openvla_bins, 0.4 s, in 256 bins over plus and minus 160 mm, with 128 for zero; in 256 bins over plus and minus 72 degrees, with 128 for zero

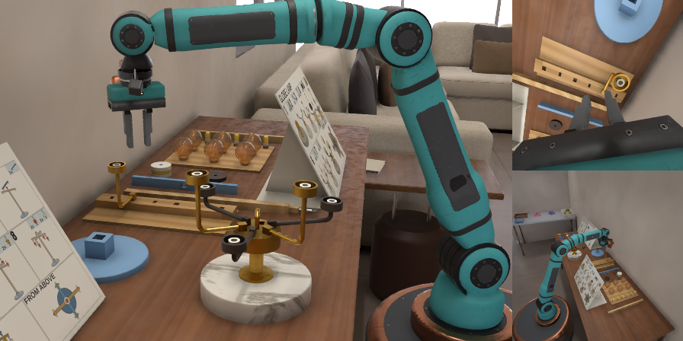R -249 -63 1274, -2 94 34, -91 12 -39, 26. Base. Camera 537, 2 -95 -32

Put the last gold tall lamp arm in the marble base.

110 172 169 128 169 143 61 128 128 128
